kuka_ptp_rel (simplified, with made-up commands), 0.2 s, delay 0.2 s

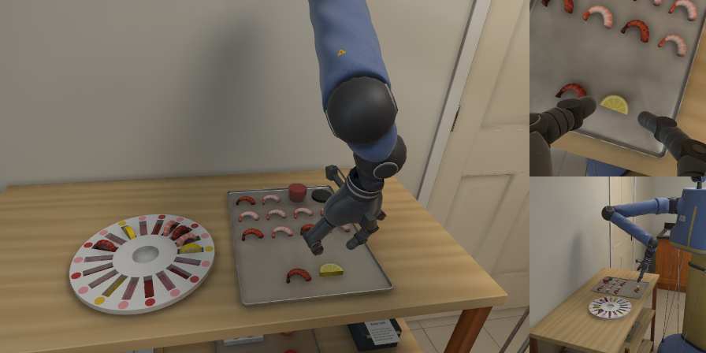R joints 88 21 -130 136 -84 -35 -21, 456 -202 91, 22 -26 -94, -62 -78 7, 96, tips 0 -37 176, 15 126 155, -15 36 178. Torso joints 934. Base. Camera 343 381 567, 37 -79 -49, -89 -45 3

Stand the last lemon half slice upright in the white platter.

PTP_REL {A1 3.33, A2 -4.71, A3 -3.26, A4 -4.94, A5 4.94, A6 12.59, A7 14.18}
